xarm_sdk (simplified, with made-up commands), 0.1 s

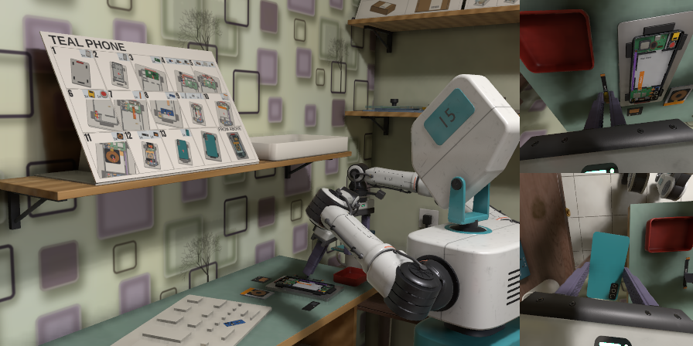R 611 -271 55, 0 0 -100, -3 100 0, 78. L 599 -35 30, 42 14 -90, -32 95 0, 12. Base. Camera -555 1161 541, 75 -65 -13, -65 -76 1
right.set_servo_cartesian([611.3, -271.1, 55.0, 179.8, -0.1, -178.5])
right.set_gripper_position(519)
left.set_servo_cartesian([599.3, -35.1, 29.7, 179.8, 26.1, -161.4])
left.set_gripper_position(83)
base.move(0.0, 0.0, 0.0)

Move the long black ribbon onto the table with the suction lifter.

right.set_servo_cartesian([611.3, -271.0, 55.1, 179.8, -0.1, -178.5])
right.set_gripper_position(456)
left.set_servo_cartesian([597.1, -36.2, 24.3, 179.8, 31.5, -161.4])
left.set_gripper_position(0)
